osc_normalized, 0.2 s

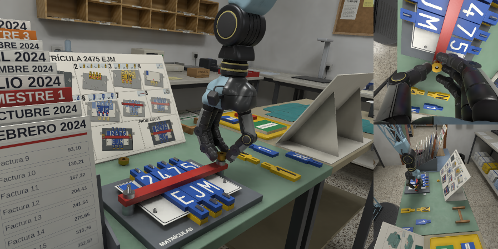R 605 98 85, -1 0 -100, 90 44 0, 21, tips 0 -21 175, 30 9 175, 0 24 178, -30 11 175. Base. Camera 97 511 335, 82 -49 -29, -49 -87 9

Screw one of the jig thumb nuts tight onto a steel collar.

[-0.003, -0.006, 0.000, -0.016, -0.008, -0.648, 0.92, 0.000, 0.016, -0.005, 0.000, -0.007, 0.000, 0.000, 0.000, 0.000, 0.000, -0.010, 0.000, 0.000, 0.000, 0.000]
